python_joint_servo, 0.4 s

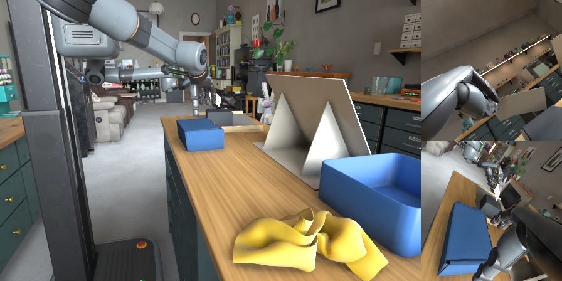R joints -1 80 -33 140 65 -29 -11, 394 -142 957, 10 19 -98, 45 87 21, 96, tips 17 -13 122, 29 106 123, 6 107 125, -18 107 121. L joints -21 35 4 116 130 -19 -93, 532 264 985, 77 -35 -53, -48 21 -85, 0, tips 16 -40 123, 24 -52 125, 6 -53 124, -13 -42 57. Torso joints 747. Base. Camera 194 -1040 1096, 25 93 -27, 97 -26 -1
right.servo_j([-0.015, 1.390, -0.579, 2.450, 1.142, -0.504, -0.197])
right.gripper.move(0.096)
right.move_thumb(0.017, -0.013, 0.122)
right.move_index(0.029, 0.106, 0.123)
right.move_middle(0.006, 0.107, 0.125)
right.move_ring(-0.018, 0.107, 0.121)
left.servo_j([-0.362, 0.610, 0.076, 2.021, 2.274, -0.328, -1.626])
left.gripper.move(0.000)
left.move_thumb(0.016, -0.040, 0.123)
left.move_index(0.024, -0.052, 0.125)
left.move_middle(0.006, -0.053, 0.124)
left.move_ring(-0.013, -0.042, 0.057)
torso.move(0.747)
base.move(0.000, 0.000, 0.000)

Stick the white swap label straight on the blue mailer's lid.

right.gripper.move(0.093)
right.move_thumb(0.017, -0.003, 0.124)
right.move_index(0.028, 0.097, 0.125)
right.move_middle(0.006, 0.103, 0.125)
right.move_ring(-0.018, 0.103, 0.121)
left.servo_j([-0.351, 0.638, 0.060, 2.022, 2.285, -0.361, -1.587])
left.move_thumb(0.018, -0.048, 0.120)
left.move_index(0.023, -0.047, 0.123)
left.move_middle(0.006, -0.050, 0.123)
left.move_ring(-0.013, -0.041, 0.058)
